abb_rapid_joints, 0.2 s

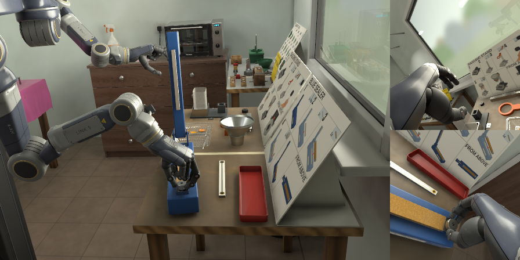R joints -55 16 58 103 -17 -75 2, 490 -190 84, -1 0 -100, 98 -18 -1, 19, tips 15 31 124, 24 66 125, 6 64 125, -10 40 59, -21 40 54. L joints 93 98 -130 128 -37 -56 129, 452 378 273, 68 18 -71, -68 -18 -71, 48, tips 15 -15 124, 24 -78 125, 6 -79 125, -10 -40 66, -21 -39 59. Torso joints 635. Base. Camera 511 -1008 554, 3 93 -37, 100 -6 -7
T_ROB_R: MoveAbsJ [-54.8,16.2,58.5,103.5,-16.7,-75.1,2.2], vmax, fine, tool0;
T_ROB_R: g_MoveTo 18.8;
T_ROB_R: Set_thumb [15.4,31.2,123.9];
T_ROB_R: Set_index [23.6,66.1,124.9];
T_ROB_R: Set_middle [6.3,63.9,124.7];
T_ROB_R: Set_ring [-9.6,40.4,59.5];
T_ROB_R: Set_little [-21.4,40.1,53.6];
T_ROB_L: MoveAbsJ [93.1,98.4,-130.5,128.3,-37.3,-56.4,128.9], vmax, fine, tool0;
T_ROB_L: g_MoveTo 48.1;
T_ROB_L: Set_thumb [15.1,-15.2,124.1];
T_ROB_L: Set_index [23.6,-77.9,125.2];
T_ROB_L: Set_middle [5.8,-78.6,125.0];
T_ROB_L: Set_ring [-10.1,-40.4,65.9];
T_ROB_L: Set_little [-21.0,-39.2,59.1];
Set_torso [635.4];
Set_base [0.0,0.0,0.0];

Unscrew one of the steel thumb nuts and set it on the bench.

T_ROB_R: MoveAbsJ [-44.0,17.2,57.4,102.2,3.5,-79.0,-30.4], vmax, fine, tool0;
T_ROB_R: g_MoveTo 3.8;
T_ROB_R: Set_thumb [14.5,42.2,120.9];
T_ROB_R: Set_index [22.5,62.4,124.1];
T_ROB_R: Set_middle [6.3,57.8,122.9];
T_ROB_R: Set_ring [-9.9,41.4,57.2];
T_ROB_R: Set_little [-21.4,41.1,51.6];
T_ROB_L: MoveAbsJ [93.2,98.4,-130.5,128.2,-37.5,-56.3,129.0], vmax, fine, tool0;
T_ROB_L: Set_thumb [15.2,-15.0,124.2];
T_ROB_L: Set_index [23.6,-78.1,125.2];
T_ROB_L: Set_middle [5.8,-78.8,125.0];
T_ROB_L: Set_ring [-10.2,-40.7,66.1];
T_ROB_L: Set_little [-21.4,-39.1,59.0];
Set_base [-0.2,-0.1,0.0];
